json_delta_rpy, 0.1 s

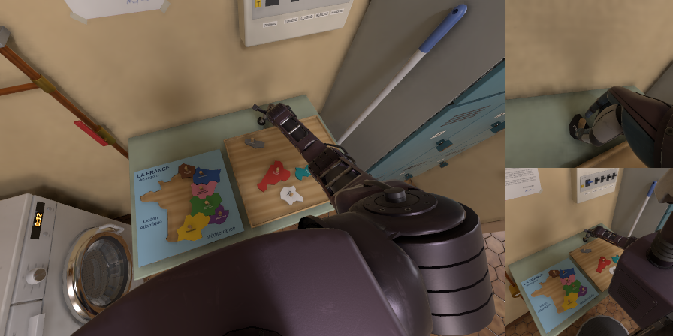R 629 -263 910, 30 32 -90, 72 -69 0, 13, tips 13 21 105, 13 57 106, 6 36 62, -8 34 55, -18 33 50. Camera 111 -24 1545, 43 -15 -89, -34 -94 0

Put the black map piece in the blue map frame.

{"arm": {"position": {"x": 0.3, "y": 0.6, "z": -1.9}, "grip": 0.11, "thumb": {"thumb_x": 0.0, "thumb_y": -4.9, "thumb_z": 1.0}, "index": {"index_x": -1.0, "index_y": 4.7, "index_z": 1.0}, "ring": {"ring_x": 0.0, "ring_y": -1.1, "ring_z": 0.5}, "little": {"little_x": 1.0, "little_y": 0.0, "little_z": 1.0}}}
